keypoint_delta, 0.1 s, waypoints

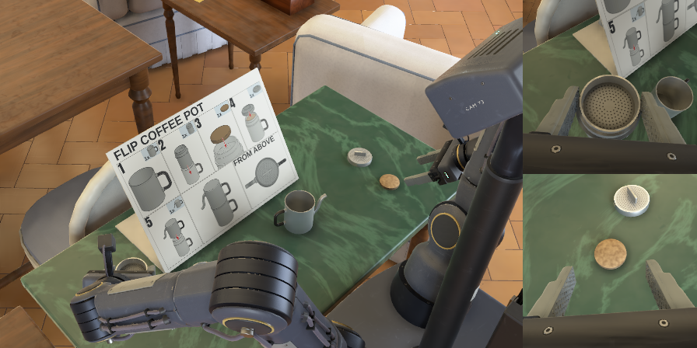R 375 1044 1046, -62 69 37, 51 0 86, 73. L -233 937 672, 1 63 77, 100 0 -1, 63. Camera 1121, 0 71 70, 100 -1 0

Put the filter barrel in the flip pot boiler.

R501500501499499499499500499 L518501509488500501508500499
